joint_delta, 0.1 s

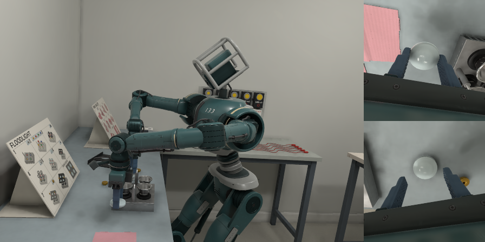R joints 96 37 -110 112 -91 73 75, 402 -127 57, 0 0 -100, 0 -100 0, 68. L joints 98 38 -110 79 -80 77 16, 543 233 85, -1 -1 -100, -39 -92 1, 51. Torso joints 353. Base. Camera 752 1159 574, -41 -89 -20, -91 40 9

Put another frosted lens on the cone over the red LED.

R468489470483461462506500 L500501500501499499500490 B500500500
